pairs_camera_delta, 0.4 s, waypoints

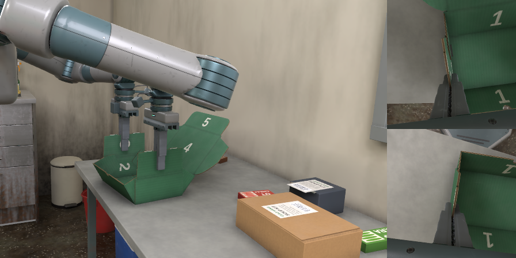R -101 108 1147, -4 98 18, -57 -17 80, 2. L -245 63 1349, -5 98 19, 57 18 -80, 2. Base. Camera 434, 4 -98 -19

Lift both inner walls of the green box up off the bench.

R: position x=+9 y=+11 z=-11 rotation rx=+0.2 ry=+0.0 rz=+0.2 grip=-2 | L: position x=-10 y=+5 z=+15 rotation rx=-0.1 ry=+0.2 rz=-0.1 grip=-2 | base forward=+0 left=+0 turn_left=+0.0
